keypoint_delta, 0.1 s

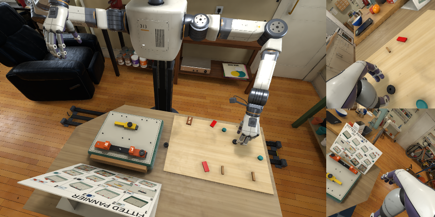R -370 321 571, 0 100 0, -21 0 -98, 96, tips 15 -12 123, 21 106 124, 4 106 125, -13 107 122, -28 104 102. L 385 700 370, 0 100 1, 22 -1 98, 41, tips 15 -19 124, 24 -75 125, 7 -75 125, -10 -41 66, -21 -39 60. Base. Camera 772, 0 78 62, 100 1 0

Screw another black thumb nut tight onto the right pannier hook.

R500500500 L499509500500500499500500500t500500500i500500500r500500500l500500500 B500500500
